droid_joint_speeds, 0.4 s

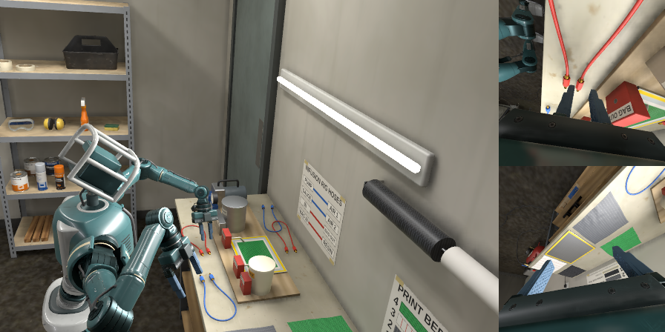R joints 156 78 -110 136 -78 112 -94, 306 -344 326, 39 -27 -88, 56 83 -1, 110. L joints 95 63 -110 92 115 -61 -61, 486 289 61, 6 -42 -91, 99 15 -1, 28. Torso joints 384. Base. Camera 133 -1362 1137, 28 88 -39, 96 -28 7

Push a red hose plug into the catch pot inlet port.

[0.00, 0.00, 0.00, 0.00, 0.00, 0.00, 0.00, 0.00, -0.16, -0.14, -0.01, -0.03, -0.07, 0.18, 0.02, 0.75, 0.000, 0.000, 0.000, 0.000]
